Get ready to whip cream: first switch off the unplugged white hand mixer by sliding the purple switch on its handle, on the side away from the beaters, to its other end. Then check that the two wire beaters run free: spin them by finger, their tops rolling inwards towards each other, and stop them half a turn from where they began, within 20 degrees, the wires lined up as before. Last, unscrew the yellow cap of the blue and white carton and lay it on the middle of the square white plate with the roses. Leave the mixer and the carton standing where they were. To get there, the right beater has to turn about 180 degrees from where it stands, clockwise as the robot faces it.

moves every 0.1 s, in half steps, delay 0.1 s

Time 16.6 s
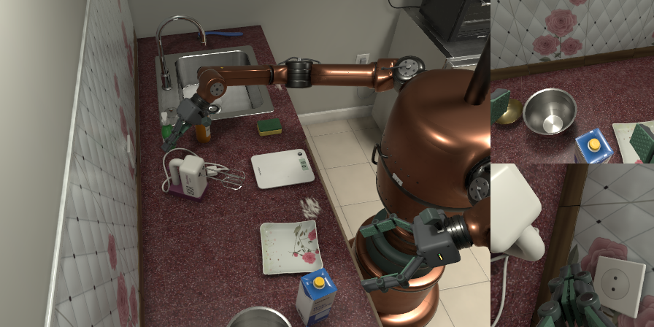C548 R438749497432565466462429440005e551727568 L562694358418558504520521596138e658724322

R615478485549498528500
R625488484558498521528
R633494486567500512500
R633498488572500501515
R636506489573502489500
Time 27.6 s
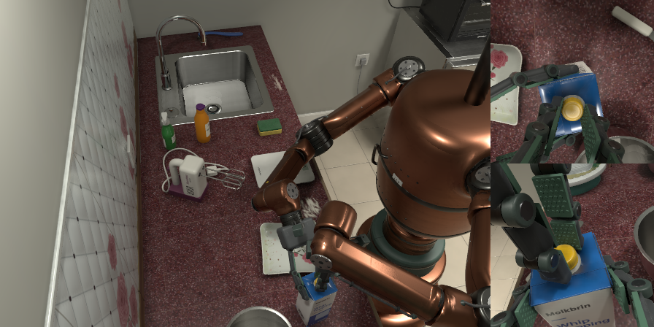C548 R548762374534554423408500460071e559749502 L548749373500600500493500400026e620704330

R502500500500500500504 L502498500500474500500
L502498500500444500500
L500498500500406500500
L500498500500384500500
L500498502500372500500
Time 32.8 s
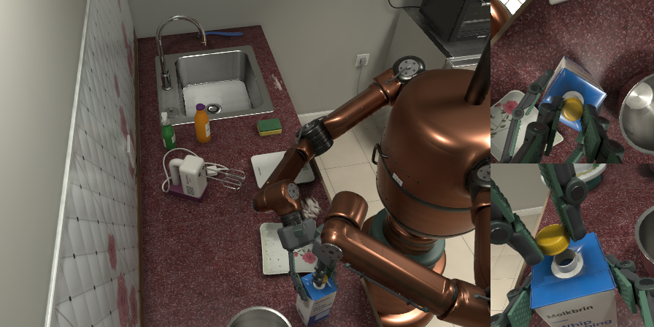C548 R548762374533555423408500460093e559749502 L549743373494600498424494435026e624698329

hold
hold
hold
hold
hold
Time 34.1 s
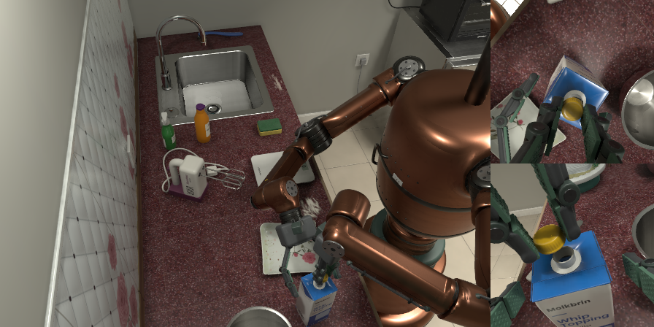C548 R546760378533555423408500460119e557749506 L551742376491600497419490442026e625697328

R466474586500502500500 L493524595484586522500
R457476604500504500500e484512584 L481538594482594518500
R451478625502514500505e486518610 L476544585477596514500
R450478635502528502500e492520629 L473546581475596508500
R449480639504542502509 L473550577474596504500
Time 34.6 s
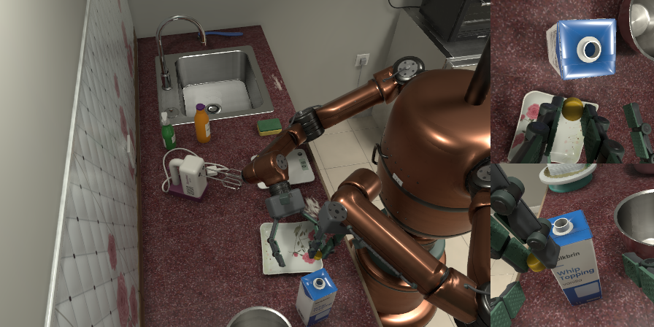C548 R536754403526555421405500469122e553751528 L548749397473596495405474516026e616702332

R449482639502550502500 L475552573474598498500
R451484637500556502503 L474556569475598492500e437524538
R452486637498556502500 L474558565477598486500e434524544
R453484639498556500504 L474562563480596480500e432526550
R453484641496550498500 L476568561484594475500
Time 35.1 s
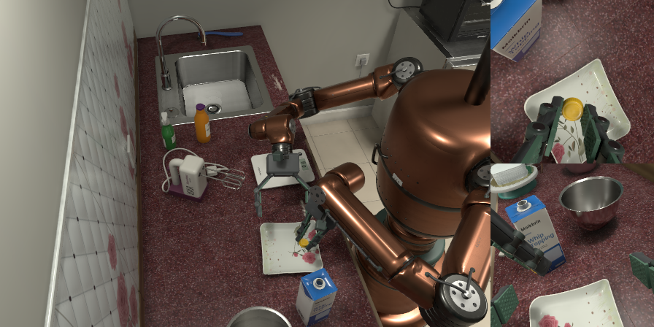C548 R526751431493556417400498507132e558753562 L542761411476597496437487576026e601708341

R455484641496544498504 L475576559489594473500
R457488641496536498500 L477588556493592470500
R459488640496526498500 L478598548497580472500
R461488640 L483604536500556480500
R467488624 L490598521501532490500
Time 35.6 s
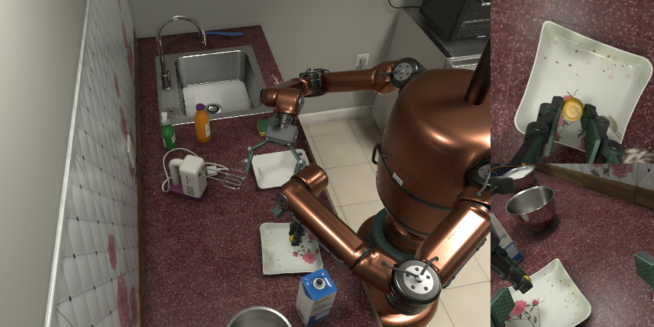C548 R515748466468553421407500537138e571751588 L536782424499600499502501600026e588718354

R477490595 L497584508
R487494557 L500564502500506500500
R494498527 L502546498
R497498508 L500528500
L500516500
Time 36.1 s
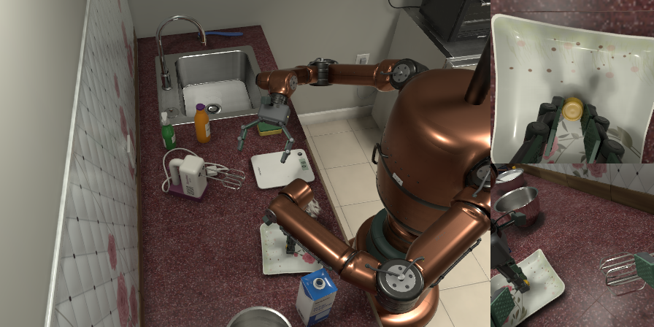C548 R512747480469553421407500537138e577750596 L536797426500600500509500600026e588725357

hold
hold
R500500500
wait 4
R500502498
hold
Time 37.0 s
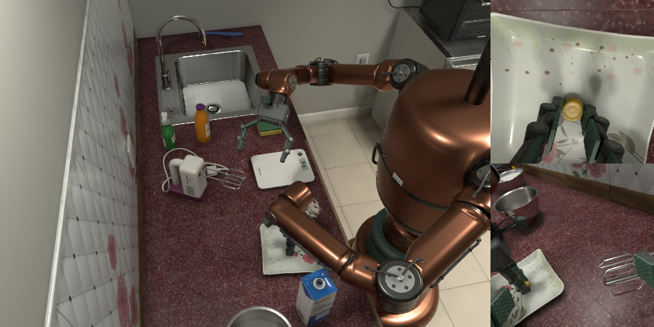C548 R511747480469553421407500537138e577750596 L536797426500600500509500600026e588726357

hold
hold
L502502500500500500524
hold
hold
hold
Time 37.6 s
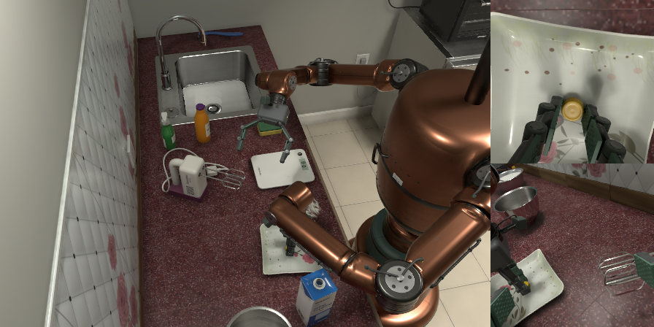C548 R511747480469553421407500537138e577750595 L536798425500600500509500600039e588726357

hold
L500500500
L500496500500498500506
L500482500
L500464500500500502509
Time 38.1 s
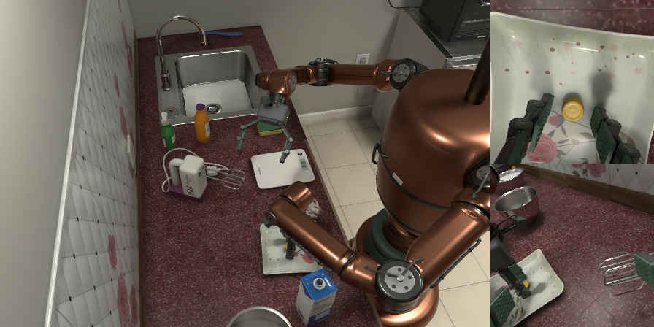C548 R511747480469553421407500537138e577750595 L536797426500600500508500600055e588726357

L502446500501500508500
L502436500501500516521
L504418502505500530500
L504406504506500540520
L502412502503500530500
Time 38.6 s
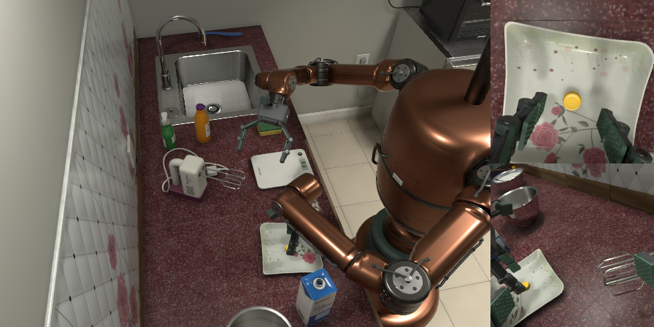C548 R511747480469553421407500537138e577750595 L536781426484599502509499600079e592718350

L496434498499500510500
L492464499498500496500
hold
L500496500
hold
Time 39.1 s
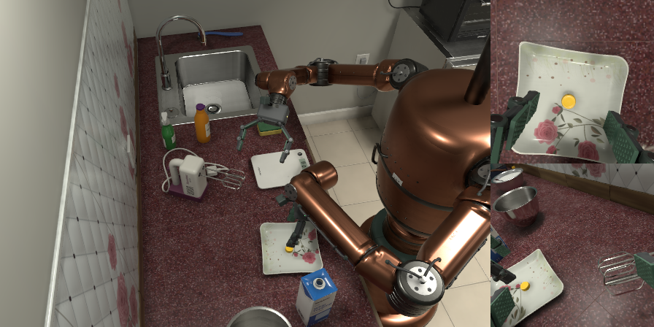C548 R511747480469553421407500537138e577750595 L535773426480598501509500600083e592713350

hold
hold
hold
hold
hold
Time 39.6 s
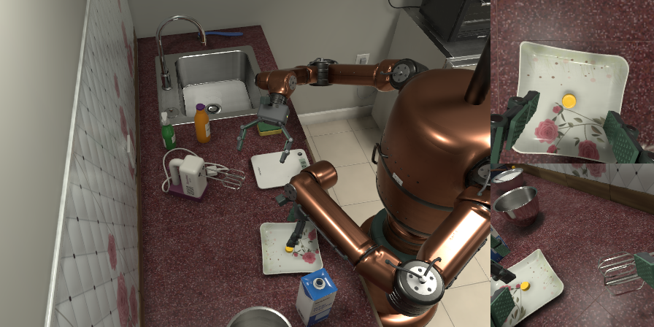C548 R511747480469553421407500537138e577750595 L535773426480598501509500600083e592713350

hold
hold
hold
hold
hold
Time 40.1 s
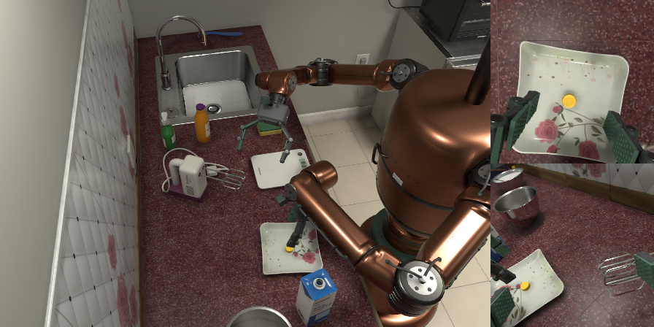C548 R511747480469553421407500537138e577750595 L535773426480598501509500600083e592713350

done
